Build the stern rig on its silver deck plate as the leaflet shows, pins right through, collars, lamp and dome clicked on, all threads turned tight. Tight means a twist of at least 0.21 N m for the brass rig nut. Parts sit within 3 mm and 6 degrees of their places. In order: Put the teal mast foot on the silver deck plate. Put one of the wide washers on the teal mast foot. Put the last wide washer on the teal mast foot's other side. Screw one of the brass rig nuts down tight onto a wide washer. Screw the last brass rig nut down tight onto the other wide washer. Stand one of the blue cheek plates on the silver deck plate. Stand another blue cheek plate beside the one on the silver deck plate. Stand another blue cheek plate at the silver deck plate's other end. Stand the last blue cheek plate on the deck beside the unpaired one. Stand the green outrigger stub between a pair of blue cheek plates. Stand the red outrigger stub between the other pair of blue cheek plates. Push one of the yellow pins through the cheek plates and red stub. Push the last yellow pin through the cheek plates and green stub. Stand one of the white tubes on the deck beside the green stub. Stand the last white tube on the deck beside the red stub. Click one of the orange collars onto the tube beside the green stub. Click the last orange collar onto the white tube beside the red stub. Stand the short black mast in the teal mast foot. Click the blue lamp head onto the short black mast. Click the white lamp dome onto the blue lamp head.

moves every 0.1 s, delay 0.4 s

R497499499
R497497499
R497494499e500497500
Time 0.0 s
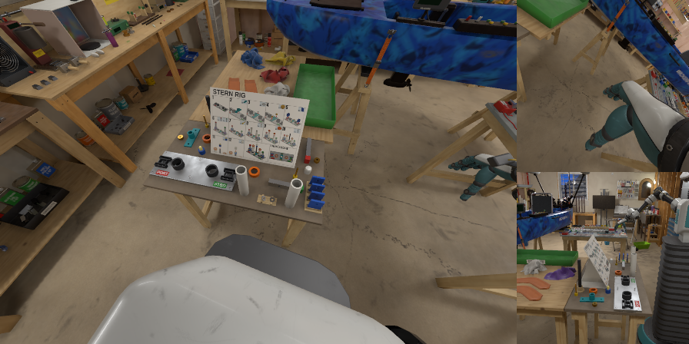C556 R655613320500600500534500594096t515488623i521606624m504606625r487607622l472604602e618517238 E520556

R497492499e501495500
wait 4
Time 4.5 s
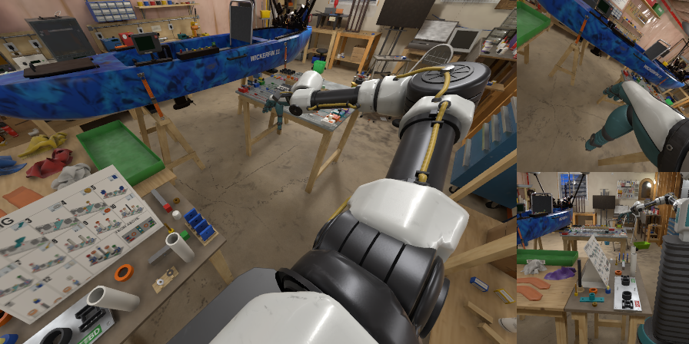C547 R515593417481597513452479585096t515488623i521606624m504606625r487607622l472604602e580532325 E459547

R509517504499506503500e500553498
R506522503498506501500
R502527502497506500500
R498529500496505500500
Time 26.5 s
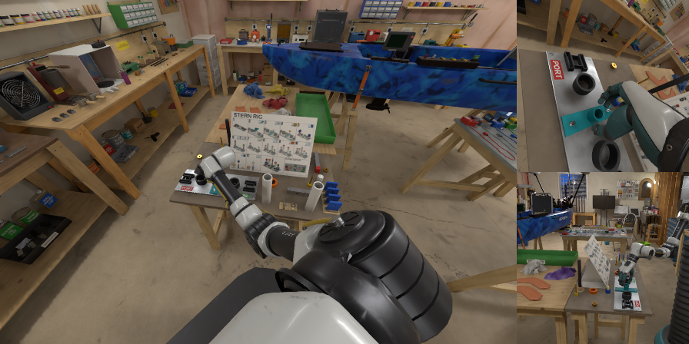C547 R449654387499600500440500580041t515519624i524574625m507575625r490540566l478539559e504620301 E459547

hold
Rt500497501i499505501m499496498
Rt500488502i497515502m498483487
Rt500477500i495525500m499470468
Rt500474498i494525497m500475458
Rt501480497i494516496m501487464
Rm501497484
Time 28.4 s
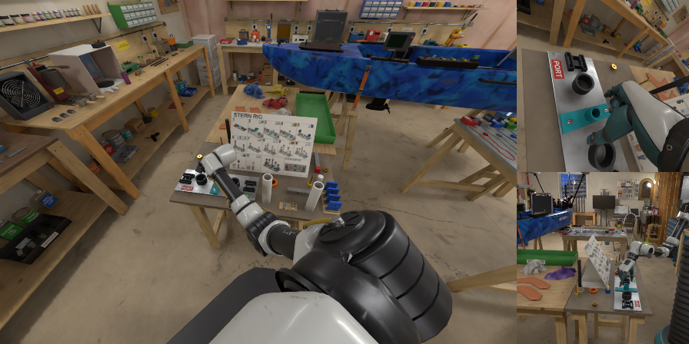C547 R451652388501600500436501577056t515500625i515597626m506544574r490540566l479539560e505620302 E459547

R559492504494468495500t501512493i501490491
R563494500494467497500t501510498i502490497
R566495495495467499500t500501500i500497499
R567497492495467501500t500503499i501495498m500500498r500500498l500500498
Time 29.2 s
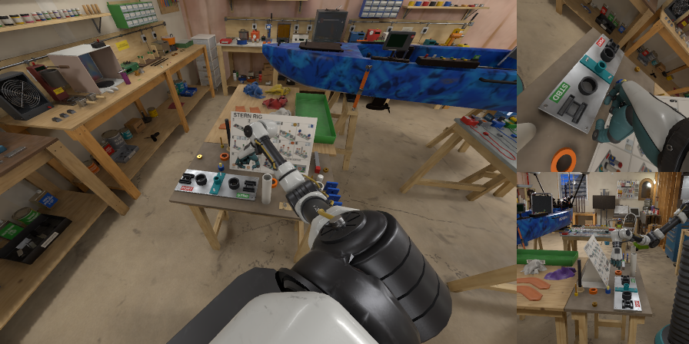C547 R492645392516599495402517508021t517522607i517572608m506544574r490540566l479539560e535608322 E459547

R551507466500467505500t500502501i500499500m500500501r500500499l500501500
R543511462500467505500t500503500i500496499m500500499l500500499
R533515458499467505500t500500501i499502501m500500501r500500501l500500501
R524516455498469504500
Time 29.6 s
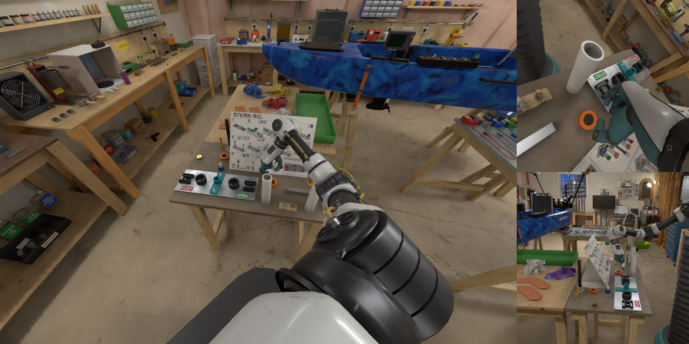C547 R518646385512599499408511463018t517523606i517569608m506544574r490540566l479539560e556600324 E459547

R516517456497473503500t500499500
R510515461497478503500i500501500
R505512470498484502500
R503508480499489501500
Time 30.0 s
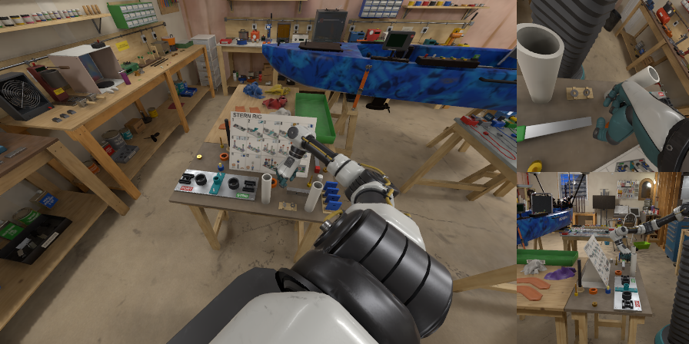C547 R534651371505600503433505426014t517526606i517567607m506543574r490540566l478539559e574592319 E459547

R501505489499495501500
hold
R499499499
hold
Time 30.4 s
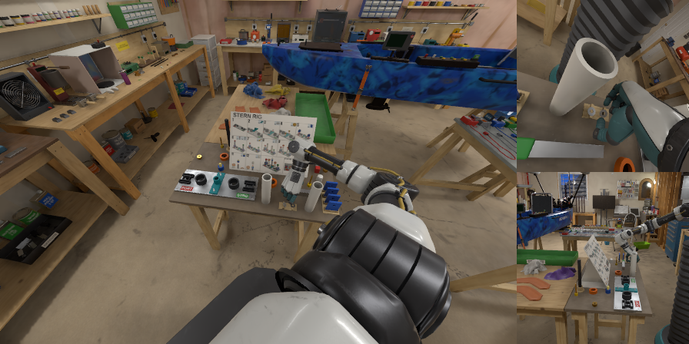C547 R537657357500600501457501410015t517526606i517568608m506543574r490540566l478539560e582589314 E459547

hold
hold
hold
hold
hold
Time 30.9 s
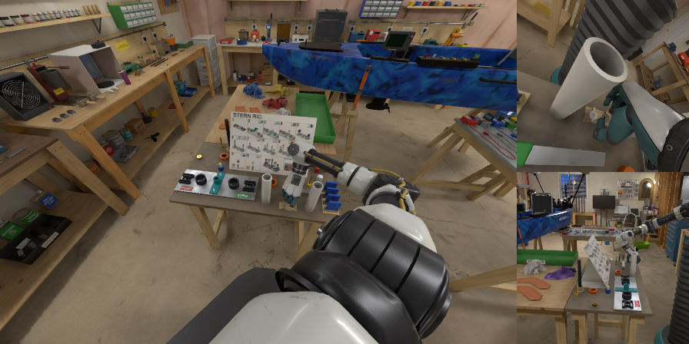C547 R538658355499600500459500409015t517526606i517568608m506543574r490540566l478539560e582590313 E459547

R499499500
hold
hold
R499498499
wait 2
R499507499
R499515499
R499519499
R499516499500499499500
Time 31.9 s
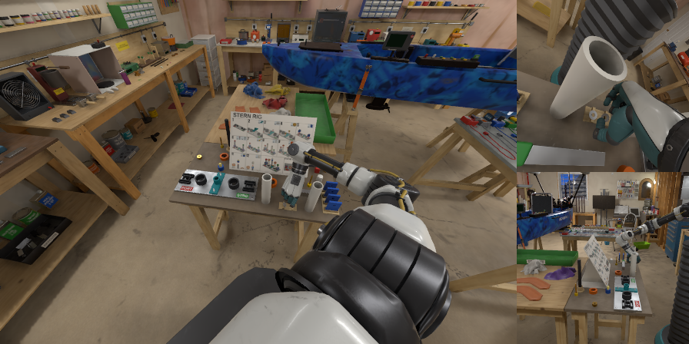C547 R538658355499600500459500409015t517526606i517568608m506543574r490540566l478539560e582590313 E459547

R499513499
R499510499
R499506499
hold
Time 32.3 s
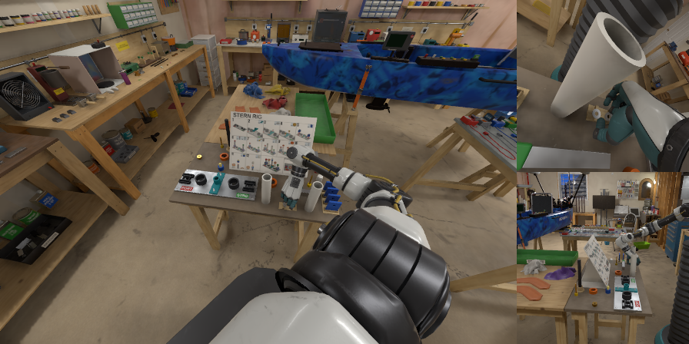C547 R538663355499600500459500409015t517526606i517568608m506543574r490540566l478539560e579595311 E459547

hold
Rt501505500i500496501
hold
Ri500496501
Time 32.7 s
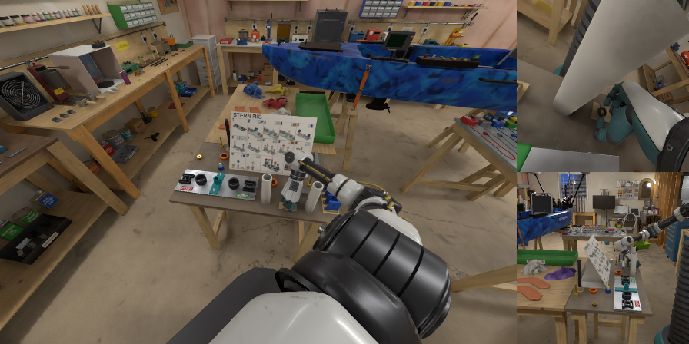C547 R538668355500600500460500408015t517526606i517568607m506543574r490540566l478539560e576600310 E459547

Ri500496500
Rt500501500i501495500
Rt500501500
Rt500501500i500501500
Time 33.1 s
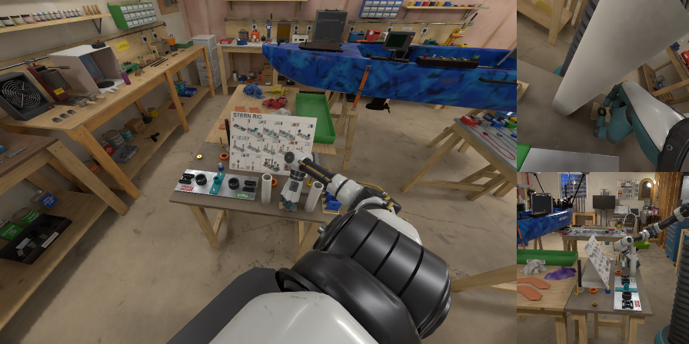C547 R538668355500600500460500408010t518529606i518565607m506543574r490540566l478539560e576600310 E459547

Rt500501499i500499499m500500499r500500499l501500499
Rt500502499i500497499m500500497r500500497l501500497
Rt500502499
Rt500503499m500500497r500500497
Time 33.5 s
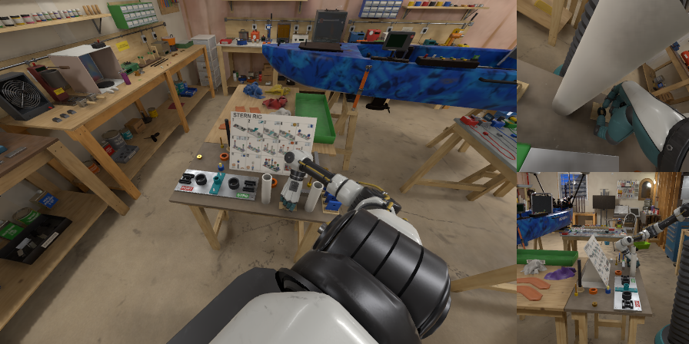C547 R538668355500600500460500408007t518530606i518562607m506543574r490540566l478539560e576600310 E459547

Ri500496499m500500497r500500497l500500498
Ri501496499m500500497r500500497l500500498
Rm500500497r500500497l500500498
R499495500500501500500m500500497r500500497l500501498
R499486502
